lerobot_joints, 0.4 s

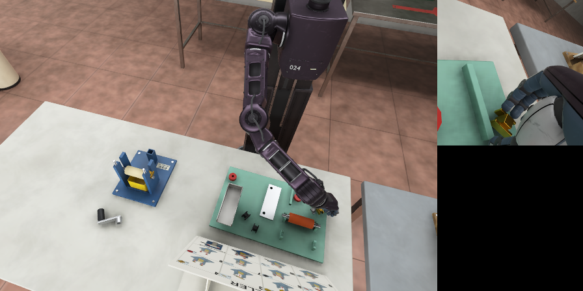R joints 58 4 -76 52 -86 61 98, 503 101 28, 12 5 -99, -39 92 0, 30, tips 12 18 104, 18 60 105, 4 60 105, -11 60 102, -23 62 92. Torso joints 758. Base. Camera 891 -237 860, -60 -4 -80, -9 100 3
{"j1.pos": 58.1, "j2.pos": 4.4, "j3.pos": -75.6, "j4.pos": 51.7, "j5.pos": -86.4, "j6.pos": 61.2, "j7.pos": 97.9, "grip.pos": 37, "thumb_x.pos": 12.1, "thumb_y.pos": 17.8, "thumb_z.pos": 104.2, "index_x.pos": 17.7, "index_y.pos": 59.9, "index_z.pos": 105.5, "middle_x.pos": 3.7, "middle_y.pos": 60.0, "middle_z.pos": 104.9, "ring_x.pos": -10.8, "ring_y.pos": 60.4, "ring_z.pos": 102.1, "little_x.pos": -23.4, "little_y.pos": 62.2, "little_z.pos": 92.0, "t1.pos": 758.3, "forward.pos": 0.0, "left.pos": 0.0, "turn_left.pos": 0.0}

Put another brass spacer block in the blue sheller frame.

{"j1.pos": 58.1, "j2.pos": 4.4, "j3.pos": -75.6, "j4.pos": 51.6, "j5.pos": -86.4, "j6.pos": 61.2, "j7.pos": 97.8, "grip.pos": 29, "thumb_x.pos": 12.7, "thumb_y.pos": 17.6, "thumb_z.pos": 104.3, "index_x.pos": 17.7, "index_y.pos": 52.5, "index_z.pos": 105.0, "middle_x.pos": 3.7, "middle_y.pos": 55.4, "middle_z.pos": 104.9, "ring_x.pos": -10.9, "ring_y.pos": 51.4, "ring_z.pos": 102.1, "little_x.pos": -23.4, "little_y.pos": 53.0, "little_z.pos": 92.1, "t1.pos": 758.3, "forward.pos": 0.0, "left.pos": 0.0, "turn_left.pos": 0.0}
